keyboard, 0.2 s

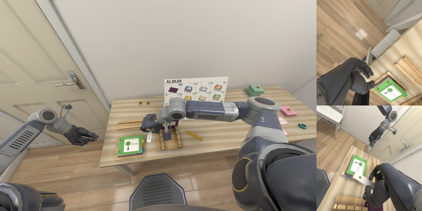R -41 529 249, 0 100 0, -99 0 14, 9, tips 18 30 107, 18 62 108, 6 45 63, -10 42 56, -22 42 51. L -356 576 241, 87 48 -5, 48 -87 4, 12, tips 15 -33 124, 23 -61 125, 6 -60 125, -10 -40 66, -21 -39 60. Base. Camera 675, 0 77 63, 100 0 0

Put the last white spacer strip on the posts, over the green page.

R> a43 f13 s7 q4 x9
